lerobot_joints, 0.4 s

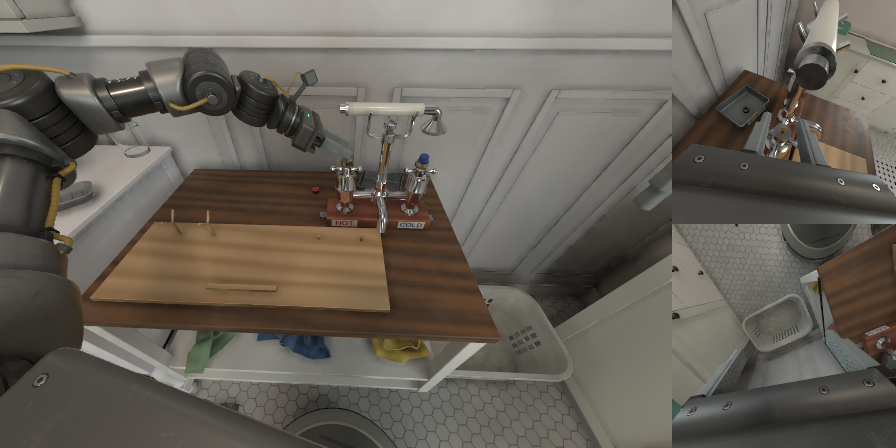R joints -27 146 43 97 -83 48 135, 472 -360 271, 0 0 -100, 0 100 0, 110. L joints 111 47 -101 100 -31 20 -85, 624 143 207, 35 -77 -53, -91 -41 0, 36. Torso joints 581. Base. Head 16 44. Camera 129 23 460, 69 20 -70, 28 -96 0
{"right_j1.pos": -26.8, "right_j2.pos": 146.3, "right_j3.pos": 43.3, "right_j4.pos": 96.9, "right_j5.pos": -82.9, "right_j6.pos": 47.6, "right_j7.pos": 134.7, "right_grip.pos": 100, "left_j1.pos": 110.7, "left_j2.pos": 46.8, "left_j3.pos": -100.9, "left_j4.pos": 99.9, "left_j5.pos": -31.2, "left_j6.pos": 19.7, "left_j7.pos": -84.6, "left_grip.pos": 33, "t1.pos": 580.6, "forward.pos": 0.0, "left.pos": 0.0, "turn_left.pos": 0.0, "pan.pos": 16.0, "tilt.pos": 44.2}

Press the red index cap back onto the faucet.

{"right_j1.pos": -26.8, "right_j2.pos": 146.4, "right_j3.pos": 43.3, "right_j4.pos": 96.9, "right_j5.pos": -82.9, "right_j6.pos": 47.6, "right_j7.pos": 134.7, "right_grip.pos": 100, "left_j1.pos": 110.7, "left_j2.pos": 46.4, "left_j3.pos": -103.1, "left_j4.pos": 85.3, "left_j5.pos": -32.9, "left_j6.pos": 33.1, "left_j7.pos": -93.8, "left_grip.pos": 33, "t1.pos": 580.5, "forward.pos": 0.0, "left.pos": 0.0, "turn_left.pos": 0.0, "pan.pos": 15.9, "tilt.pos": 44.2}
